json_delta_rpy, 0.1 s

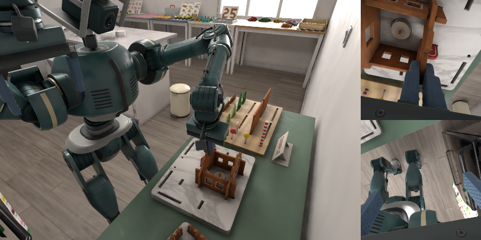R 270 -239 393, 0 0 -100, 0 -100 0, 110. L 454 76 137, -4 25 -97, -98 -18 0, 6. Base. Camera 700 -355 573, -54 64 -55, 77 64 -1

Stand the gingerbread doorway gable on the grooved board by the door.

{"left": {"rotation": {"roll": -0.1, "pitch": 0.2, "yaw": 0.0}, "grip": 0.15}}
